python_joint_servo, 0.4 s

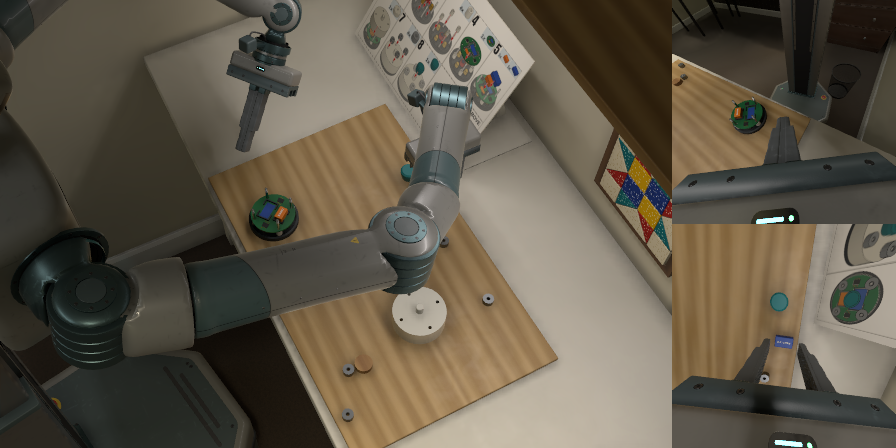R joints 78 22 -93 63 -96 78 -36, 742 -174 50, 0 0 -100, 98 -21 0, 52. L joints 84 30 -109 84 132 -80 -112, 497 109 103, -63 -31 -71, -43 90 0, 0. Torso joints 776. Base. Camera 34 -846 1534, 30 42 -86, 79 -61 -2
right.servo_j([1.364, 0.381, -1.631, 1.092, -1.682, 1.362, -0.625])
right.gripper.move(0.052)
left.servo_j([1.465, 0.523, -1.903, 1.468, 2.298, -1.392, -1.955])
left.gripper.move(0.000)
torso.move(0.776)
base.move(0.000, 0.000, 0.000)

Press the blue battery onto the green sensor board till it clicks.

right.servo_j([1.336, 0.369, -1.636, 1.056, -1.694, 1.333, -0.645])
